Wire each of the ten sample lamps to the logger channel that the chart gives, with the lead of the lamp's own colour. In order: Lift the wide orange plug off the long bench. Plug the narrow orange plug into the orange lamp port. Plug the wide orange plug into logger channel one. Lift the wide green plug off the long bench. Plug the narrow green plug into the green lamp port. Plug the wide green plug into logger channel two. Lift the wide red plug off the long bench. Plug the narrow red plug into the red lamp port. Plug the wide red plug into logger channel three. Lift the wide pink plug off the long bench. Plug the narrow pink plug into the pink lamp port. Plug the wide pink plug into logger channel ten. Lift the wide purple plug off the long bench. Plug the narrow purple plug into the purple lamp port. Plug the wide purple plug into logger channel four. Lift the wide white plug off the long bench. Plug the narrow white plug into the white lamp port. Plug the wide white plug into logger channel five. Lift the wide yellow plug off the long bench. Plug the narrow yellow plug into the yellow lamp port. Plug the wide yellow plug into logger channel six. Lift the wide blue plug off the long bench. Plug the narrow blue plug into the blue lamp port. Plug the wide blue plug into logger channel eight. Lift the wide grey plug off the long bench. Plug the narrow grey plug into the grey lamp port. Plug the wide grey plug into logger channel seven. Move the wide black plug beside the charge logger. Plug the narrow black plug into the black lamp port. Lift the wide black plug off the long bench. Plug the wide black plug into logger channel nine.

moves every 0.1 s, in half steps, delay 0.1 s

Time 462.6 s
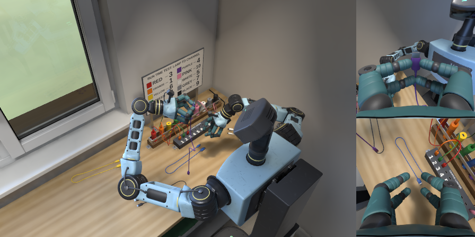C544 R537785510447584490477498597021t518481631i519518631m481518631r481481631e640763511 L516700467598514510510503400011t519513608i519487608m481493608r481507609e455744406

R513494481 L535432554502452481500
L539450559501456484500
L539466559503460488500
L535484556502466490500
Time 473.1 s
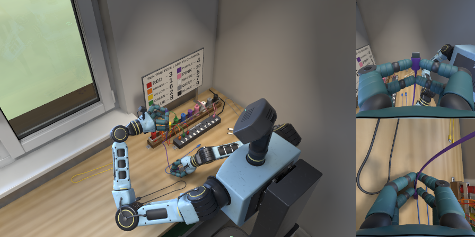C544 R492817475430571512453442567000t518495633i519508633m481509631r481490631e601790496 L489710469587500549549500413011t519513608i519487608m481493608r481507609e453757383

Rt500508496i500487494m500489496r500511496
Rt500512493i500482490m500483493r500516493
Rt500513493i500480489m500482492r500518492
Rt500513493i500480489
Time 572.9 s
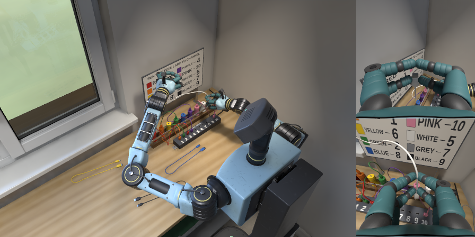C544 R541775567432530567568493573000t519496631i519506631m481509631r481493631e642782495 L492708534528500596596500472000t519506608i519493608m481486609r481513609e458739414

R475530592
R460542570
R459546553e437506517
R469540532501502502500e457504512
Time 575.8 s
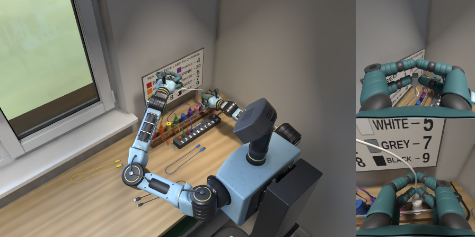C544 R536789589442522579581503558000t519496631i519506631m481509631r481493631e622791493 L492708534527500596596500473000t519506608i519493608m481486609r481513609e458739414

R498506501
R498508501
R499510498
R499512498
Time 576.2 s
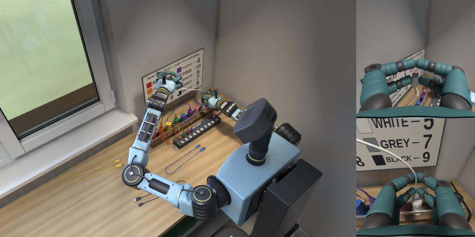C544 R536789589442521579581503559000t519496631i519506631m481509631r481493631e622791493 L492708534527500596596500473000t519506608i519493608m481486609r481513609e458739414

R499516498
R500518500
R500522500
R500524500
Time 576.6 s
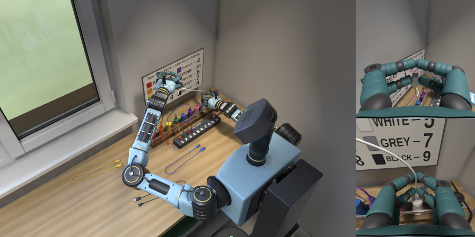C544 R536790589442521579581503559000t519496631i519506631m481509631r481493631e621792492 L492708534527500596596500473000t519506608i519493608m481486609r481513609e458739414

R500524500
hold
hold
R502508499
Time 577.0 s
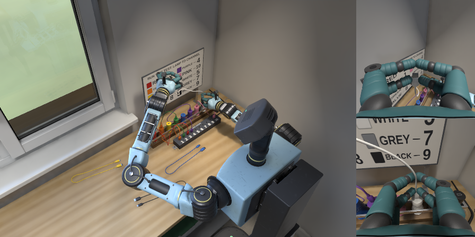C544 R536792589442520579581503559000t519496631i519506631m481509631r481493631e621792492 L492708534527500596596500473000t519506608i519493608m481486609r481513609e458739414

R501502497
R501498497
R501496497
hold
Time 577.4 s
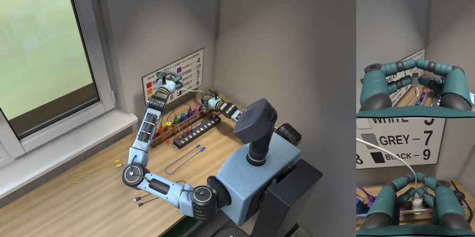C544 R536791589442521579581503558000t519496631i519506631m481509631r481493631e621792492 L492708534527500596596500473000t519506608i519493608m481486609r481513609e458739414

hold
hold
hold
Rt500510495
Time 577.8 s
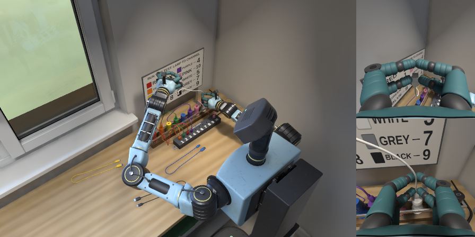C544 R536791589442522579581503558000t519496631i519506631m481509631r481493631e621792492 L492708534527500596596500473000t519506608i519493608m481486609r481513609e458739414

Rt500505497i500489494m500488494r500511494
Rt500496499i500500498m500498498r500500498
Rt500490500i500508500m500505500r500493500
Rt500491501i500509501m500506500r500492500
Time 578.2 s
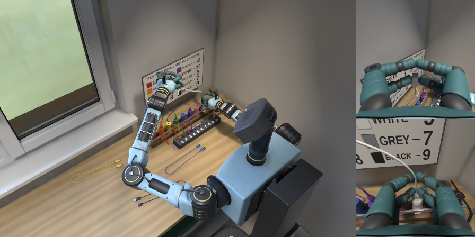C544 R536791589442522579581503558000t519493630i519507630m481510631r481492631e621792492 L492708534527500596596500473000t519506608i519493608m481486609r481513609e458739414

R501498497t500493501m500506500r500492500
Rm500503500r500496500
hold
hold
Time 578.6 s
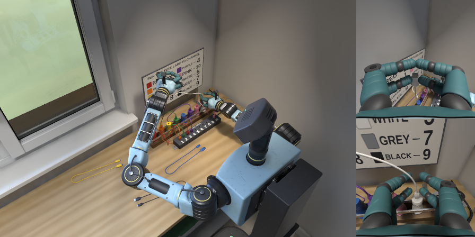C544 R536791589442522579581503559013t519485631i519515631m481516631r481485631e621792492 L491708534527500596596500473000t519506608i519493608m481486609r481513609e458739414

hold
hold
hold
R504496494
R507492488
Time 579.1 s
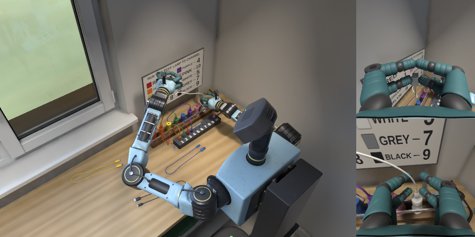C544 R536791589442522579581503558014t519485631i519515631m481516631r481485631e621792492 L491708534527500596596500473000t519506608i519493608m481486609r481513609e458739414

R518486476
R528480460e534502484
R540472444e552500473
R550464428499498498500t500494500i500506500m500506500r500494500
